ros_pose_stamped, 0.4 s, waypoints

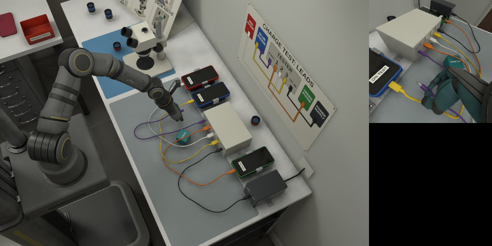R 535 112 41, 40 41 -82, 0 -90 -44, 0, tips 16 29 90, 16 45 92, 6 38 53. Base. Camera 219 -595 1300, 22 45 -87, 90 -43 0
pose: {position: {x: 0.5353, y: 0.1120, z: 0.0409}, orientation: {x: -0.953, y: 0.046, z: -0.198, w: 0.224}}
gripper: {position: 0.0000}
thumb: {thumb_x: 0.0157, thumb_y: 0.0292, thumb_z: 0.0903}
index: {index_x: 0.0156, index_y: 0.0452, index_z: 0.0922}
middle: {middle_x: 0.0056, middle_y: 0.0378, middle_z: 0.0527}
base: {forward: 0.0000, left: 0.0000, turn_left: 0.000}

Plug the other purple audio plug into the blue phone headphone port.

pose: {position: {x: 0.5675, y: 0.1099, z: 0.0389}, orientation: {x: -0.963, y: 0.016, z: -0.143, w: 0.229}}
thumb: {thumb_x: 0.0165, thumb_y: 0.0365, thumb_z: 0.0866}
index: {index_x: 0.0172, index_y: 0.0385, index_z: 0.0883}
middle: {middle_x: 0.0056, middle_y: 0.0371, middle_z: 0.0531}
base: {forward: 0.0000, left: -0.0002, turn_left: 0.000}
